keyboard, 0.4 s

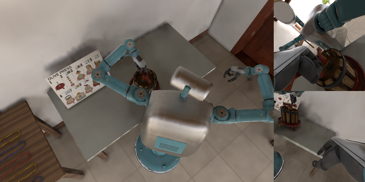R 666 1161 663, -28 94 -20, -58 -1 81, 14, tips 15 26 124, 15 67 125, 6 44 74. L 44 1130 700, 10 99 -10, -73 14 67, 0, tips 21 -44 81, 18 -46 124, 6 -43 74. Base. Camera 2107, 1 90 43, 100 -1 0

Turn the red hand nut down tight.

L> d55 f1 s6 index 0 1 -1
